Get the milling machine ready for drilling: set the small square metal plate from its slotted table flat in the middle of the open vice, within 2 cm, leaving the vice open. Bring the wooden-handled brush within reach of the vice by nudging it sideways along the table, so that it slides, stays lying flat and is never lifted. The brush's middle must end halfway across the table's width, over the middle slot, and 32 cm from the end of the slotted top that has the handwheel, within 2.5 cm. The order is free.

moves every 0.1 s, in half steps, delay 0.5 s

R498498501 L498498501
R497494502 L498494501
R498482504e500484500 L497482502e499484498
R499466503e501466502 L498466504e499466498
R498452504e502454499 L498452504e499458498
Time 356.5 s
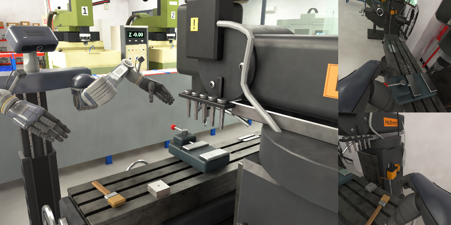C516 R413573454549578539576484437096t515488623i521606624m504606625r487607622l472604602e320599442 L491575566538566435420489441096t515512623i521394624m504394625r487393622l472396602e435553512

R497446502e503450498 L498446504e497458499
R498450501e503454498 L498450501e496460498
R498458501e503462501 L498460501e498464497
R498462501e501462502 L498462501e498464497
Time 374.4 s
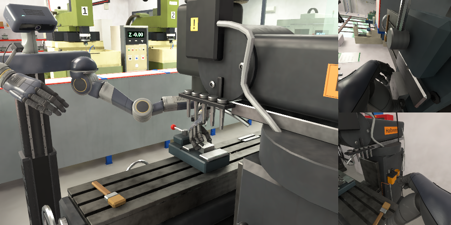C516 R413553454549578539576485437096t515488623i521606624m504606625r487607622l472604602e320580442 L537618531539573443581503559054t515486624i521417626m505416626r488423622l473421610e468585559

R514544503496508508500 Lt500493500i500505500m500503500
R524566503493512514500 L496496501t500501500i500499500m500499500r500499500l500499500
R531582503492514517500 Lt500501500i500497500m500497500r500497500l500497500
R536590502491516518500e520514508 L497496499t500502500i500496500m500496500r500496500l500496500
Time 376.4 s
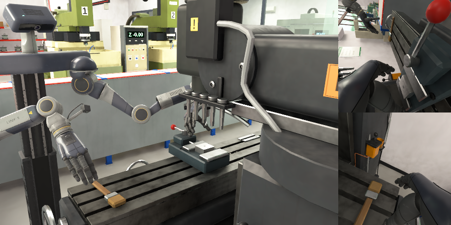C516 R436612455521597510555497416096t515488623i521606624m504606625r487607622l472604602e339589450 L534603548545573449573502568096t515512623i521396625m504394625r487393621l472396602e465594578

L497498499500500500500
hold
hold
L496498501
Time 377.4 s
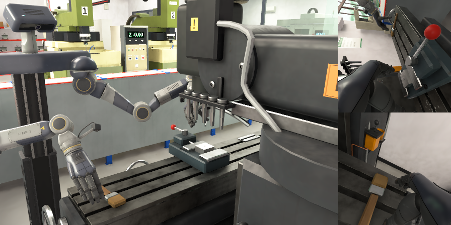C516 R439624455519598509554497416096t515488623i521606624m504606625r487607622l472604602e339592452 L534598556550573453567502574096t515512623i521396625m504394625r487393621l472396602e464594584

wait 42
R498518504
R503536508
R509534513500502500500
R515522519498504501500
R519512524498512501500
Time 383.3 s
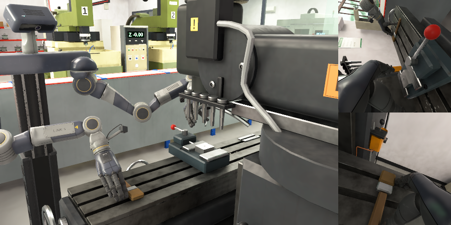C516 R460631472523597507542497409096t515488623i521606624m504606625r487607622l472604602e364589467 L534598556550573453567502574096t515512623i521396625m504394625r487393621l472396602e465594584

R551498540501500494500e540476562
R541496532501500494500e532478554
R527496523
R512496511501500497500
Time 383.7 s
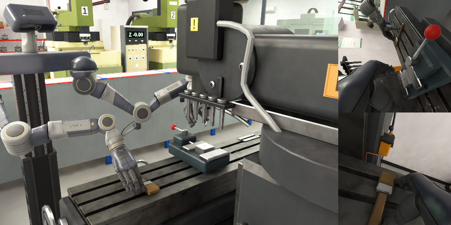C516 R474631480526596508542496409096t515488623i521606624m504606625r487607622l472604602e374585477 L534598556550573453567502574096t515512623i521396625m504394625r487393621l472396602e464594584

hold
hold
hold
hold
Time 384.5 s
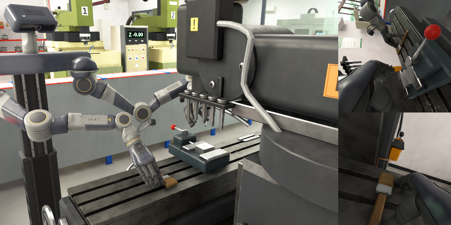C516 R486630489530595510542496409096t515488623i521606624m504606625r487607622l472604602e382581489 L534598556550573453567502574096t515512623i521396625m504394625r487393621l472396602e465594584

R487492492499498498500
R473482482496496498500
R459464472492490496500
R451442470487482495500
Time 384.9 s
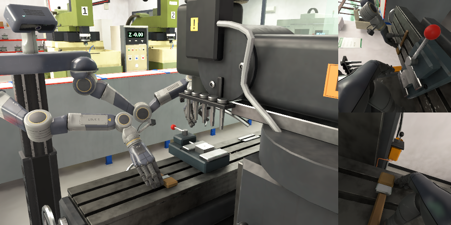C516 R486630489530595509542496409096t515488623i521606624m504606625r487607622l472604602e382581489 L534598556550573453567502574096t515512623i521396625m504394625r487393621l472396602e465594584

R449430472483476492500
R454432475480474492500e455494434
R465444480484478494500
R474458486489484495500
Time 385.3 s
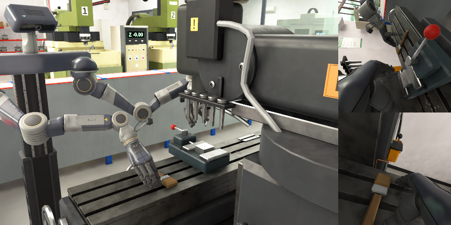C516 R482626486531595508546492411096t515488623i521606624m504606625r487607622l472604602e377583480 L534598557550573453567502574096t515512623i521396625m504394625r487393621l472396602e465594584

R484476494493492497500
hold
hold
R497498499
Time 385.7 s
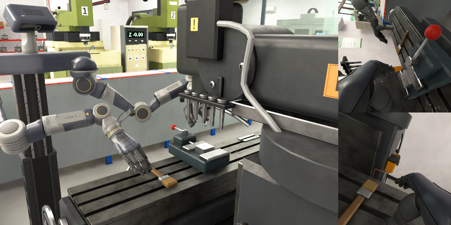C516 R473612480535594501559478422096t515488623i521606624m504606625r487607622l472604602e368583466 L534598556550573453567502574096t515512623i521396625m504394625r487393621l472396602e465594584

hold
hold
hold
hold
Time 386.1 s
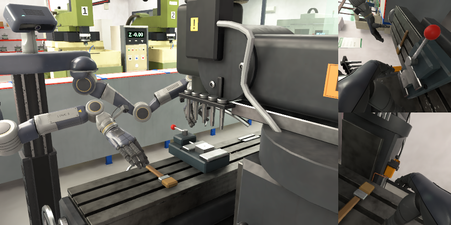C516 R471610479536593499562475425096t515488623i521606624m504606625r487607622l472604602e366583464 L534598557550573453567502574096t515512623i521396625m504394625r487393621l472396602e465594584

hold
hold
hold
hold
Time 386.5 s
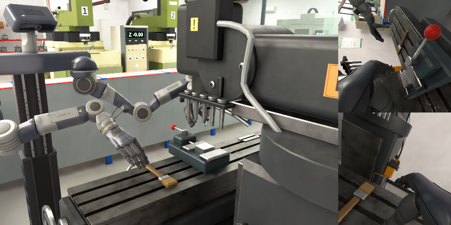C516 R471609478536593499562475425096t515488623i521606624m504606625r487607622l472604602e366583464 L534598556550573453567502574096t515512623i521396625m504394625r487393621l472396602e465594584

hold
hold
hold
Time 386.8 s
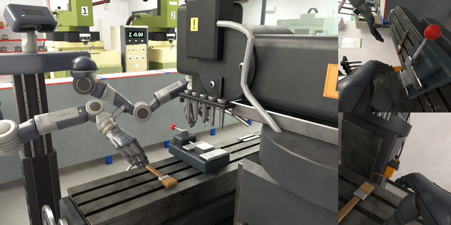C516 R471609478536593499562475425096t515488623i521606624m504606625r487607622l472604602e366583464 L534598556550573453567502574096t515512623i521396625m504394625r487393621l472396602e465594584

hold
hold
hold
hold
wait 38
done
